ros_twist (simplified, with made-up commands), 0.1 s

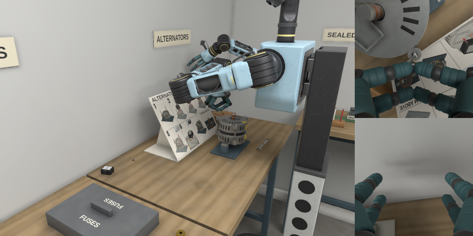R 586 -302 330, 78 -9 -61, -11 -99 0, 87, tips 19 -52 131, 19 52 131, -19 52 131, -19 -52 131. L 332 -53 165, 7 -5 -100, 63 78 1, 0, tips 19 7 109, 19 -9 109, -19 -6 107, -19 6 107. Base. Camera -151 1065 565, 50 -79 -34, -85 -53 0

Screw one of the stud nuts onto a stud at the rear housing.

right_twist: {linear: {x: 0.000, y: 0.000, z: 0.000}, angular: {x: 0.00, y: 0.00, z: 0.00}}
right_gripper: {position: 0.087}
right_thumb: {thumb_x: 0.000, thumb_y: 0.000, thumb_z: 0.000}
right_index: {index_x: 0.000, index_y: 0.000, index_z: 0.000}
right_middle: {middle_x: 0.000, middle_y: 0.000, middle_z: 0.000}
right_ring: {ring_x: 0.000, ring_y: 0.000, ring_z: 0.000}
left_twist: {linear: {x: 0.003, y: 0.002, z: -0.023}, angular: {x: 0.00, y: 0.00, z: 0.00}}
left_gripper: {position: 0.000}
left_thumb: {thumb_x: 0.000, thumb_y: 0.000, thumb_z: 0.000}
left_index: {index_x: 0.000, index_y: 0.000, index_z: 0.000}
left_middle: {middle_x: 0.000, middle_y: 0.000, middle_z: 0.000}
left_ring: {ring_x: 0.000, ring_y: 0.000, ring_z: 0.000}
cmd_vel: {linear: {x: 0.000, y: 0.000}, angular: {z: 0.00}}
